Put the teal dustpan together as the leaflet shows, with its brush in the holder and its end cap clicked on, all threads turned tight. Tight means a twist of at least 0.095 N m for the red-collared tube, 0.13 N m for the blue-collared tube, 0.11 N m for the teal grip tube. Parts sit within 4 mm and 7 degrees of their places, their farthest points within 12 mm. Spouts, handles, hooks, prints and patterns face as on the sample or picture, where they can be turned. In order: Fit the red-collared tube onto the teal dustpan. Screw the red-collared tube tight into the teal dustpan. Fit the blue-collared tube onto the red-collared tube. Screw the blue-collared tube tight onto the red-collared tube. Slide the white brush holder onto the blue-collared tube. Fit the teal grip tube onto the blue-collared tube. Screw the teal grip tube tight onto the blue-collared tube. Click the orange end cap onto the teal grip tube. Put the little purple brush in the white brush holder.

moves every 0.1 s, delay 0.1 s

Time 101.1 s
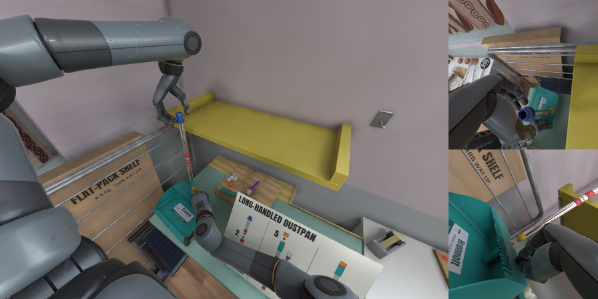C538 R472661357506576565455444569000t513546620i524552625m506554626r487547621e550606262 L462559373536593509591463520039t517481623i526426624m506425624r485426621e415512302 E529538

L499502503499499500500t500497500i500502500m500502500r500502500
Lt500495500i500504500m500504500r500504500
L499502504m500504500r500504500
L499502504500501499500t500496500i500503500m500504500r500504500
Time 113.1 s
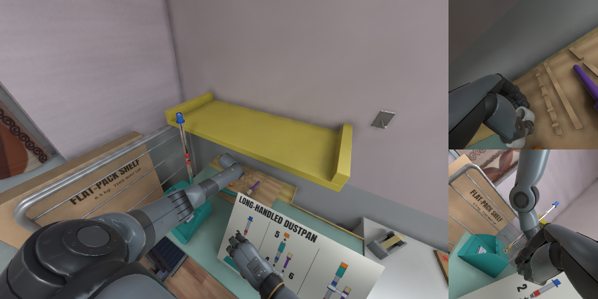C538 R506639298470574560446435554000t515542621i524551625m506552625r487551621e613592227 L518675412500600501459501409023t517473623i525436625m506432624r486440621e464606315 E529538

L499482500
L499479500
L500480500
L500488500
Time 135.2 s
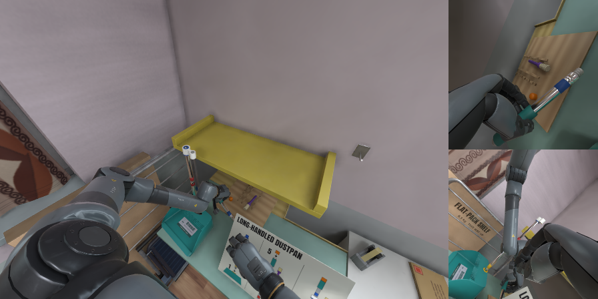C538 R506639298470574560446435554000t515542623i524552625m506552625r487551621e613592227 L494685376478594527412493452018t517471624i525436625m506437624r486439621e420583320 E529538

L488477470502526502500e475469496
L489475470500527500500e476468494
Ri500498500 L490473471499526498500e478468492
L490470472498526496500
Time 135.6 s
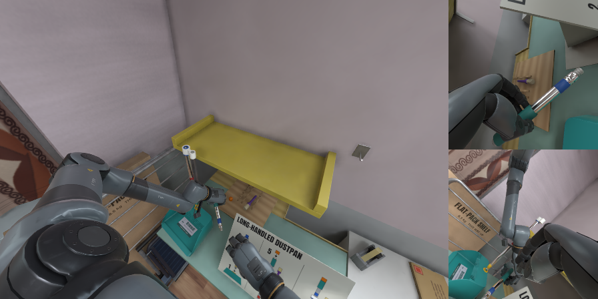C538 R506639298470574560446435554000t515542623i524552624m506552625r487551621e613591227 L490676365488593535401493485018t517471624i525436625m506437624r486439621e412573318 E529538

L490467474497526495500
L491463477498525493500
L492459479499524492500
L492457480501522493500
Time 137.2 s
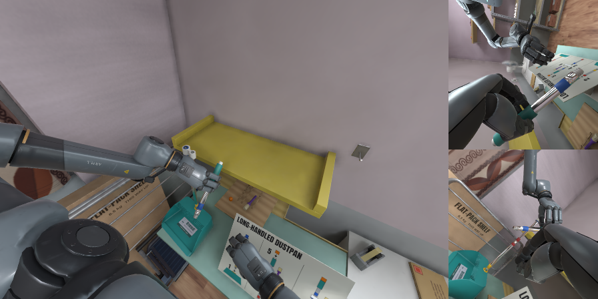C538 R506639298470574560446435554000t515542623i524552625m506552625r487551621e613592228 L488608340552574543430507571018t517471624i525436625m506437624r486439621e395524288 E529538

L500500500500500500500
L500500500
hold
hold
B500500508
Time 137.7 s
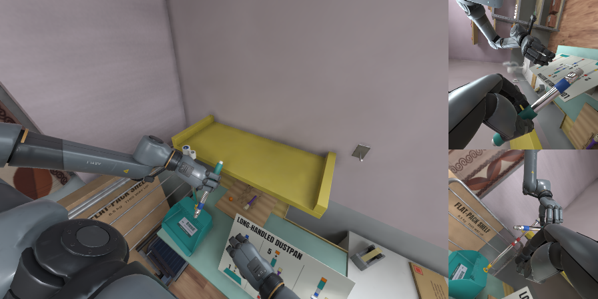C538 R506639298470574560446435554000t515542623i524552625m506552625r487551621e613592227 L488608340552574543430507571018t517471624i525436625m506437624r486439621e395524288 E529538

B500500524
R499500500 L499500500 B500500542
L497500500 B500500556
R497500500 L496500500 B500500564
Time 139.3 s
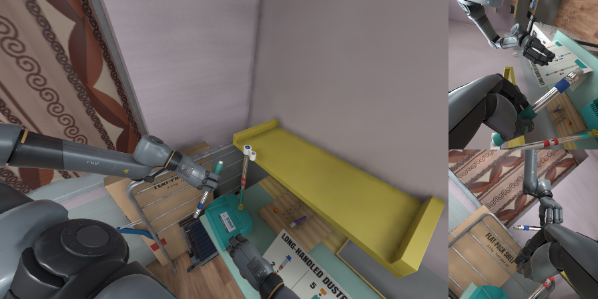C538 R506640298470575560446435554000t515542623i524552625m506552625r487551621e613592227 L488608340552574543430507571018t517471624i525436625m506437624r486439621e395524288 E529538

Rt502502500i500497499
hold
Lr500502499
Rt501501499
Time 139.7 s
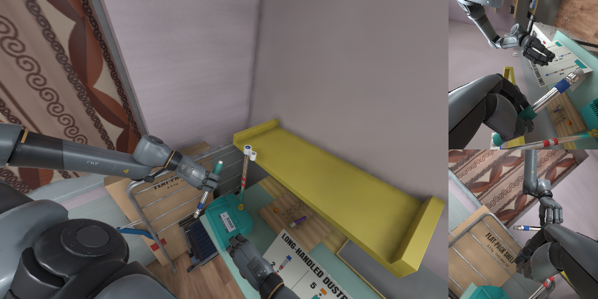C538 R506640298470575560446435554000t516542623i524552625m506552625r487551621e613592227 L488608340552574543430507571018t517472623i525436625m506437624r486440620e396524288 E529538

R501502502500501500500i500498499 L501497501501500499500
R502507508499503500500 L503491504503501498500
R503513515497505499500 L506484508505501496500
R506519522496508499500 L509476512507501493500
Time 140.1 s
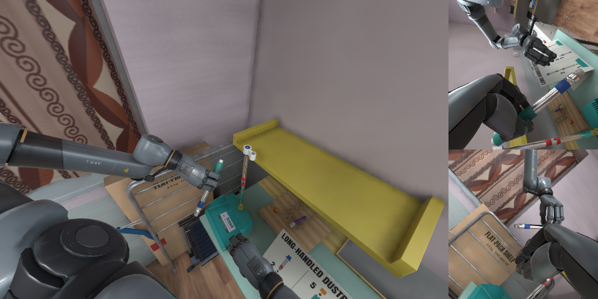C538 R506642300472575560447436556000t516541622i524552624m506552625r487551621e612594229 L489605341554571545431507572018t516472623i525436625m506437624r486439620e395524288 E529538

R509524529496510499500e488512511 L513470515509502491500
R511528533496512499500e485513513 L515466518511502490500
R512529534495513498500e483515513 L517464519512502489500
R512530534495513498500e481516513 L517463519513501489500
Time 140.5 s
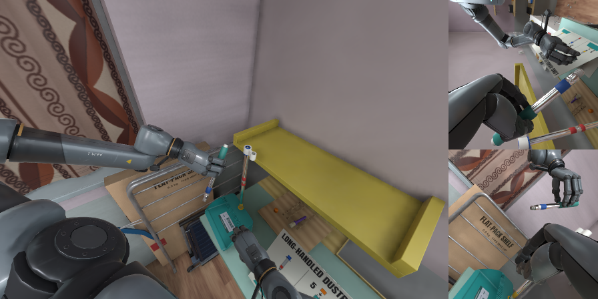C538 R511653313483580558456441568000t516541622i524552624m506552625r487551621e605600234 L495591349564556553434506575018t516472623i525436625m506437624r486439620e395525287 E529538

R512530534496513498500e479515513 L518463518513501489500
R512530534496514497500e476515513 L519464518513502489500
R513530533496514497500e474516514 L520465519512501489500
R513531533497515497500e471516514 L521465519512501490500
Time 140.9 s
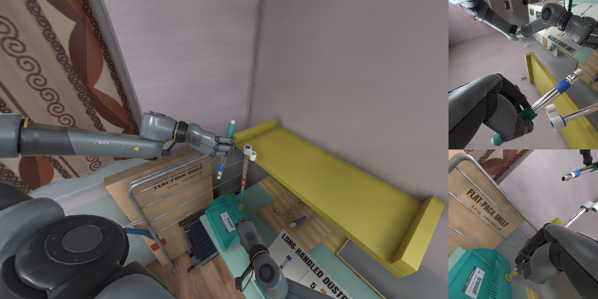C538 R516667328497584554469448579000t516541622i524552624m506552625r487551621e595607240 L504574357573534560436502577018t516472623i525436625m506437624r486439620e395528291 E529538

R513531533497515497500e467515514 L523466519513501491500
R513531533497515496500e463513514 L525468520513500491500
R513531531497515496500e461512515 L526472518512499491500
R512528528498514497500e460510515 L526480516512498493500
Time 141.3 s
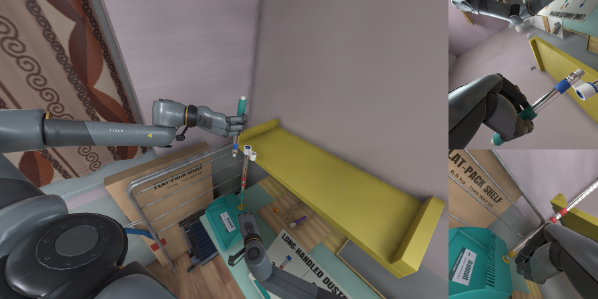C538 R523681343513586549485453587000t516541622i524552624m506552625r487551621e579612246 L515559366577512563437496577018t516472623i525436624m506437624r486439620e398533300 E529538

R510523523499513497500e462506513 L522491513510498496500t502484495i500508498r500502499
R508517516499510497500 L512505506505499498500
R505511510499506498500 L503511500
R502504504 L499508498
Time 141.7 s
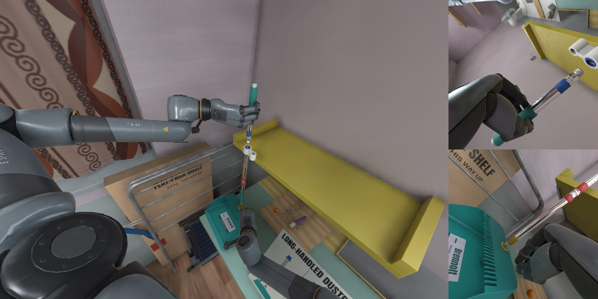C538 R527690352525586544498455589000t516541622i524552624m506552625r487551621e566614250 L522557370576501565435492576018t517471623i525436625m506437624r486439620e400536305 E529538

L499502498
hold
hold
R501500500
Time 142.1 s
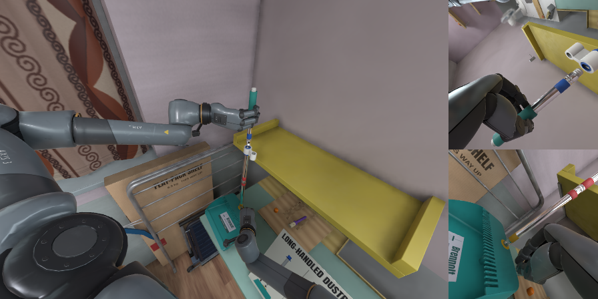C538 R527691353526586544499455589000t516541622i524552624m506552625r487551621e565614251 L522558370576501565435492575018t517471623i525436625m506437624r486439620e400536306 E529538

hold
R500500500
hold
R501500500
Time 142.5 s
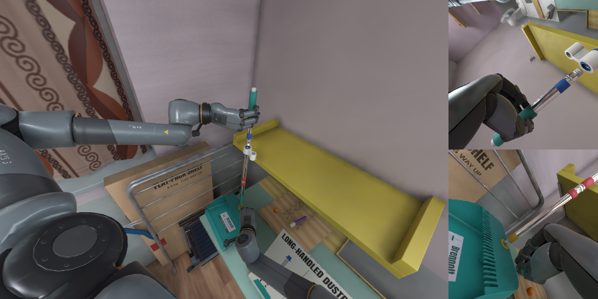C538 R528691353526586544499455589000t516541622i524552624m506552625r487551621e565614251 L522558370576501565435492575018t517471623i525436625m506437624r486439620e400536305 E529538

hold
hold
R500507499 L501503500500500501500
R499513499 L501506500501500502500
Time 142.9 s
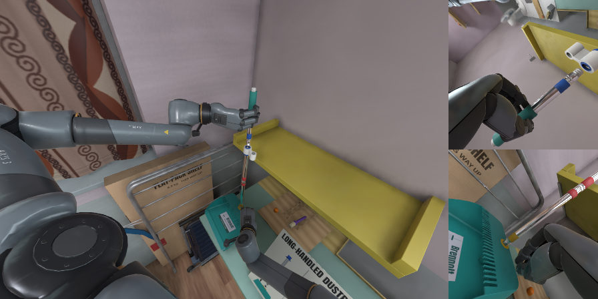C538 R528691353525586544499455589000t516541622i524552624m506552625r487551621e565614251 L522558370576501565435492575018t517471623i525436625m506437624r486439620e400536305 E529538

R498515500 L500505500
R500514500
R500512499t502507498i499494498m500496498 L500500500
R501514499t505519492i499485494m500491496
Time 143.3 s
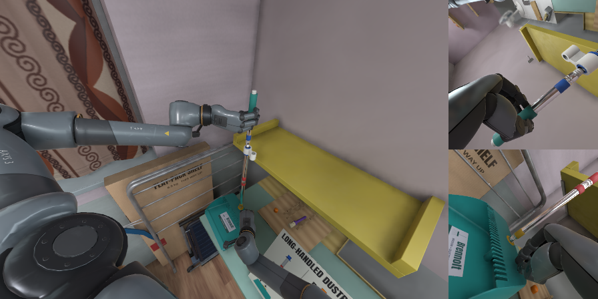C538 R528696353526586544499454589000t515545621i524553625m506553625r487551621e560615252 L522559370576501565435490575018t517471623i525436625m506437624r486439620e401536307 E529538

R502513501t507530482i498477488m500487493
Rt508530481i498475487m500486492
hold
Rt508529482
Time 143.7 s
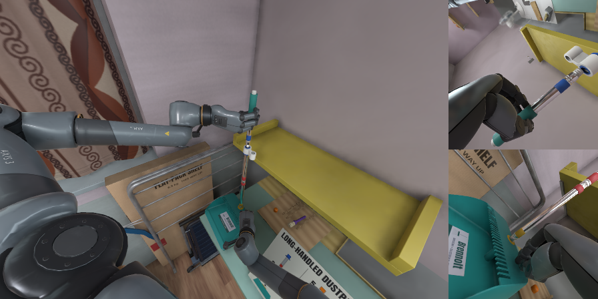C538 R527696354525585546499453588000t515549620i524552625m506553625r487551621e559615253 L522559371576501565435489575018t517471623i525436625m506437624r486439620e401536307 E529538

hold
hold
L501502506
L501503508
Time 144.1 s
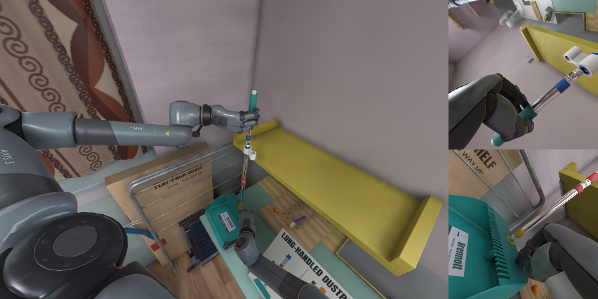C538 R527696354525585546499453588000t515549620i524552625m506553625r487551621e559615253 L522559371576501565435489575018t517471623i525436625m506437624r486439620e401537308 E529538

Rt507528482m500486493 L501503508
Rt506522487i498481491m500489494
Rt504515492i499486494m500491496 L500502506
Rt503508495i499490496m500494497
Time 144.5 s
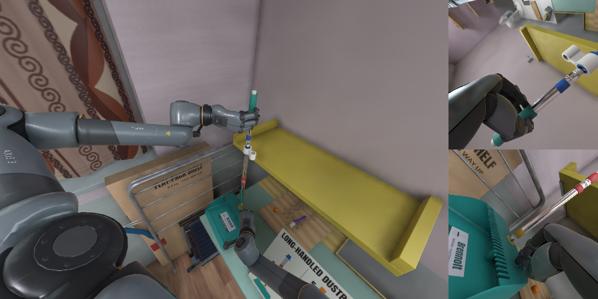C538 R527696354525585546499453588000t515548620i524552625m506553625r487551621e559615253 L522560372576501565435490575018t517471623i525436625m506437624r486439620e401537308 E529538

Rt502501499i500495499m500496499
Rt501493501i500499500m500499500
Rt502502499i500495498m500496499
Rt504517492i499485493m500491495 L501503505
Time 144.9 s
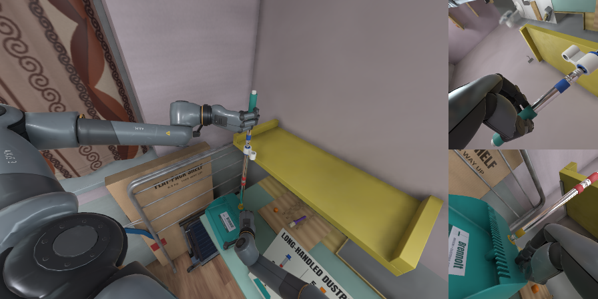C538 R527696354525585545499453588000t514546619i524552625m506553626r487551621e559615253 L522560372576501565435490575018t517471623i525436625m506437624r486439620e401537308 E529538

Rt507529483i498477487m500487492 L501504505
Rt507530482m500487492 L501505504
Rt508529483 L501505504
L501505504
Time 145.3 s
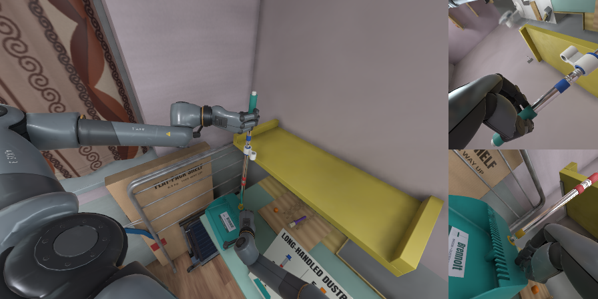C538 R527696354525585546499453588000t514549619i524551625m506554625r487551621e559614253 L522561372576501565435489575018t517471623i525436625m506437624r486439620e401537308 E529538

Rm500485492
Rt508527484i498477488
Ri498477487
hold
Rt507524485i498479489m500486493
Rt505517490i499483492m500488494 L501501505
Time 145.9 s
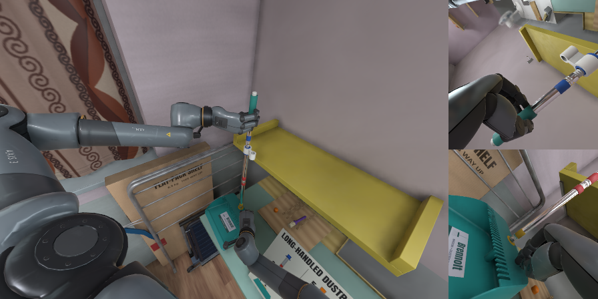C538 R527696354525585546499453588000t514550619i524551625m506555626r487551621e559614253 L523561372576501565435489575018t517471623i525436625m506437624r486439620e401537308 E529538

Rt504510494i499488495m500491496 L500498506498500499500t501484496m500505498r500501500
Rt503503497i499492497m500493497 L497496510494500496500
Rt502496501i500497500m500496499 L494497513491500493500
Rt501492502i500499501m500498500 L493500514490500492500
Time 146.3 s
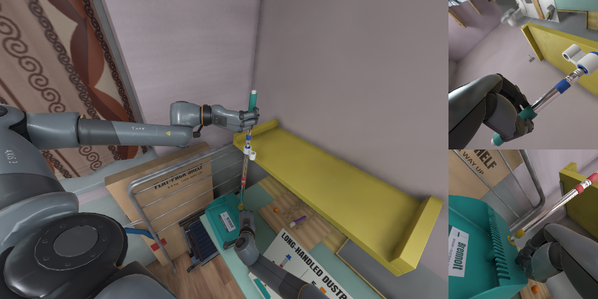C538 R527696354525585546499453588000t514548619i524552625m506554626r487551621e559615253 L521559373576502565435496576018t517471623i525436625m506437624r486439621e401537309 E529538

L493502514491500493500
Rt502502499i499494498m500496498 L496504510495500496500
Rt504517492i499485493m500491495 L499506507
Rt507530483i498477487m500487492
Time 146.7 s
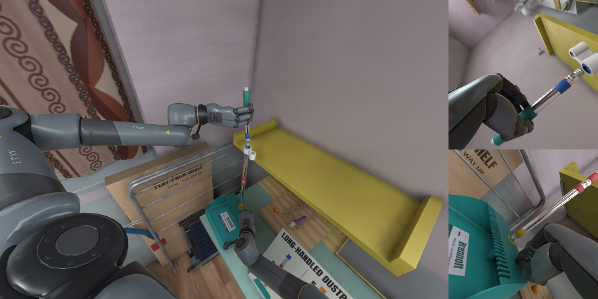C538 R527696354525585545499453588000t514546619i524552625m506553626r487551621e559615253 L519559376576502565435509576018t517471624i525436625m506437624r486439621e401538309 E529538

Rm500487492
Rm500486492 L501502504
hold
Rt508526484m500484492
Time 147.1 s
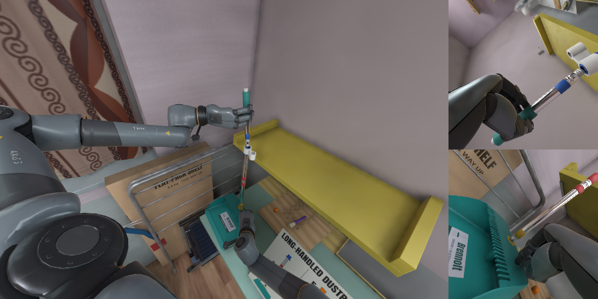C538 R527696354525585546499453588000t514550619i524551624m506555626r487551621e559614253 L519560376576502565435509576018t517471624i525436625m506437624r486439621e401538309 E529538

Rt508527484i498477488
L502502503
Rt507523486i498480490m500485493
Rt505516490i499484492m500487494
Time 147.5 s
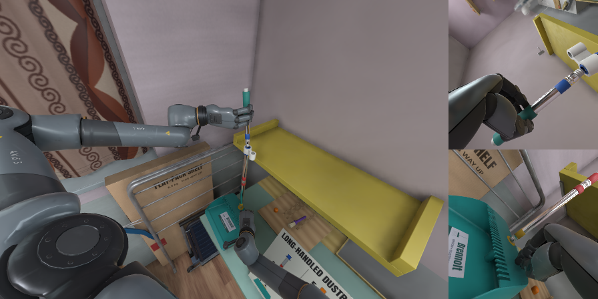C538 R527696354525585546499453588000t514551619i524551625m506555626r487551621e559614253 L519560376576502565435509576018t517471624i525436625m506437624r486439621e401538309 E529538

Rt504510494i499488495m500490495
Rt503502498i499493498m500492497
Rt502495501i500497500m500495498
Rt501492502i500499500m500497499 L500503504
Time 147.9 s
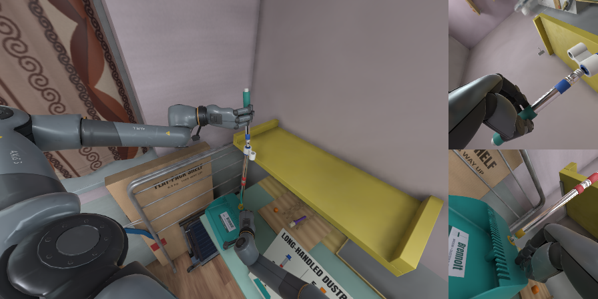C538 R527696354525585546499453588000t514549619i524552625m506554626r487551621e559615253 L519560376576502565435509576018t517471624i525436625m506437624r486439621e401538309 E529538

Rt501494501i500499500 L500505505499500499500
Rt503510496i499490496m500493497 L500506505
Rt505524488i499482491m500489494
Rt507530482i498477487m500487492 L500503505
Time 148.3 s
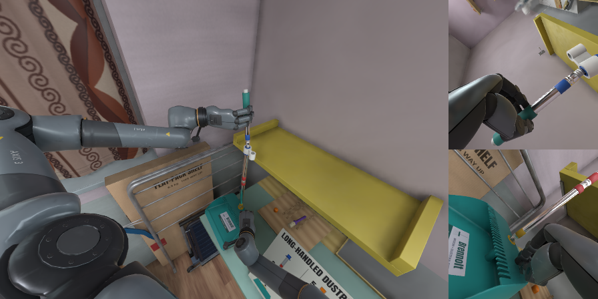C538 R527696354525585546499453588000t514546619i524552625m506553626r487551621e559615253 L519561376576501565435510575018t517471624i525436625m506437624r486439621e401539309 E529538

Rt507528483m500486492 L500503505
L500503506
Rt508526484 L500502506
Rt508526484m500484491 L501502503502500501500
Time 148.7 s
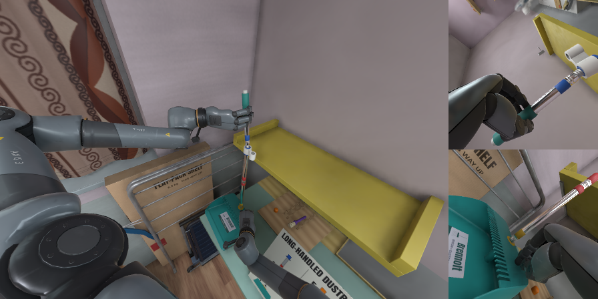C538 R527696354525585546499453588000t513550618i524550624m506555626r487551621e559614253 L518561376576502565435510575018t517471624i525436625m506437624r486439621e402539309 E529538

Rt509527484i498478488 L504501499504500503500
Rt507523486i498480489m500485492 L506501497505500505500
Rt505516491i499484493m500487494 L507502497506500505500
Rt504509494i499489495m500490495 L507502497506500505500
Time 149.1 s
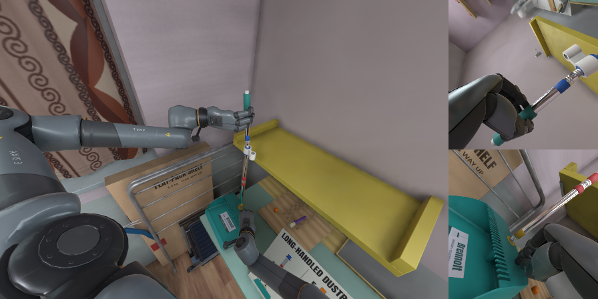C538 R527696354525585546499453588000t514551619i524551624m506556626r487551621e559614253 L520561374576501565435502576018t517471623i525436625m506437624r486439621e401538309 E529538

Rt503502498i499493498m500492497 L507503498505500505500
Rt502495501i500497499m500495498 L505503499503500504500
Rt501492502i500499500m500497499 Lt503485495m500506497r500503499
Ri500499500 L501502504500500500500
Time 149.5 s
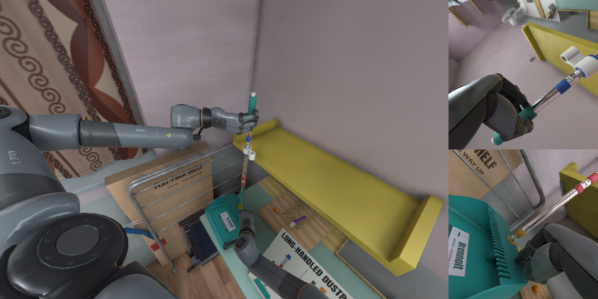C538 R527696354525585546499453588000t514547619i524552625m506554626r487551621e559615253 L522562372576501565435493576018t516471623i525436625m506437624r486438621e401538309 E529538

hold
Rt503510496i499490496m500493497
Rt505524488i498481491m500489494
Rt507530483i498477487m500487492
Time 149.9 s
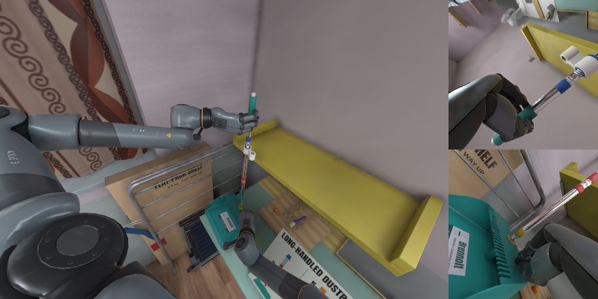C538 R527696354525585545499453588000t514546619i524551625m506553626r487551621e559615253 L522562372576501565435493576018t517472623i525436625m506437624r486439621e401538308 E529538

hold
Rm500485492 L500503505
Rt508526484
Rm500484491
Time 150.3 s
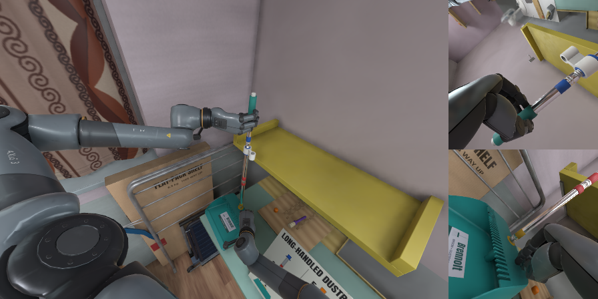C538 R527696354525585546499453588000t514551618i524551624m506555626r487551621e559614253 L522562372576501565435493576018t517471623i525436625m506437624r486439621e401538308 E529538

Rt508526485i498477488m500483491 L502503504
hold
Rt506520489i499482491m500486493 L501503505
Rt505513493i499486494m500488495 L501503505499502500500
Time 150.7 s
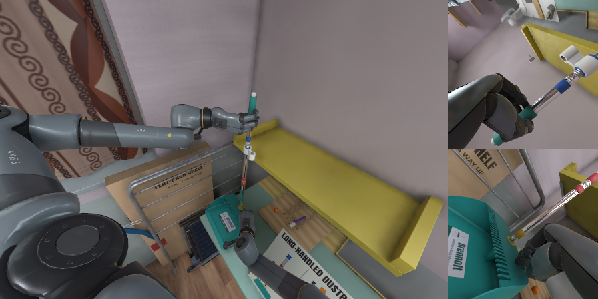C538 R527696354525585546499453588000t514551619i524551625m506556626r487551621e559614253 L522562372576501565435493576018t517472623i525436625m506437624r486439621e401538309 E529538

Rt504506496i499491496m500491496 L499502507500510499500
Rt503499499i500495498m500493497 L498503508500519499500
Rt501491502i500499500m500496498 L499503509500523500500
L499503510499524500500
